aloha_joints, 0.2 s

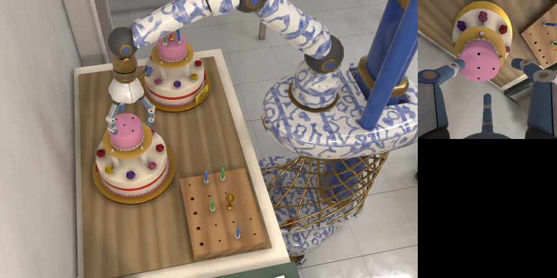R joints 2 40 12 69 -3 65 -97, 645 70 273, 10 10 -99, -26 96 7, 94, tips 0 -53 147, 49 28 147, -48 28 146. Torso joints 534. Base. Camera 580 899 1217, -12 -60 -79, -98 19 0
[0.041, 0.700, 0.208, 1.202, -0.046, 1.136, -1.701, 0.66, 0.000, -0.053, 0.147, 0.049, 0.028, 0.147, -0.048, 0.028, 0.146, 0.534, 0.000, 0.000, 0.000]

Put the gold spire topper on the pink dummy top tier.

[-0.022, 0.599, 0.210, 1.383, -0.056, 1.074, -1.606, 0.53, 0.000, -0.047, 0.147, 0.039, 0.022, 0.147, -0.037, 0.022, 0.146, 0.534, 0.000, 0.000, 0.000]
